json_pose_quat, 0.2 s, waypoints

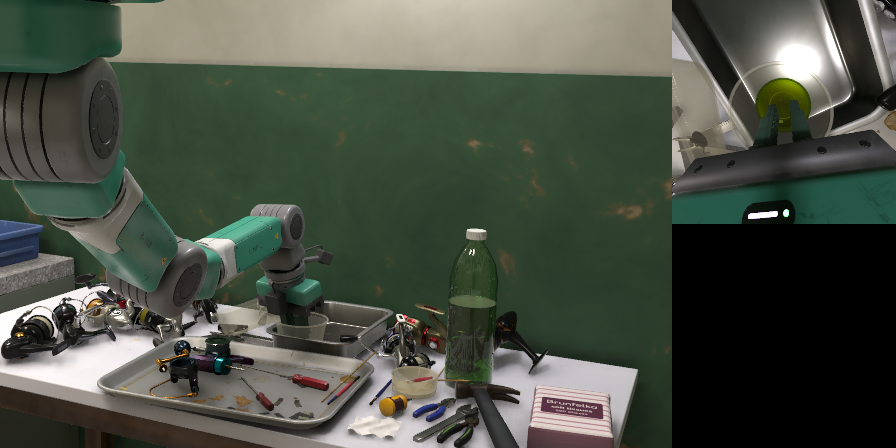R 686 69 772, 27 -7 -96, -25 -97 0, 18. Camera -611 -563 1236, 90 39 -17, 41 -91 3
{"arm": {"position": [0.686, 0.069, 0.772], "rotation": [0.020, 0.982, -0.125, 0.138], "gripper": 0.018}}

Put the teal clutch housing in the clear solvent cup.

{"arm": {"position": [0.681, 0.070, 0.793], "rotation": [0.018, 0.982, -0.127, 0.138]}}
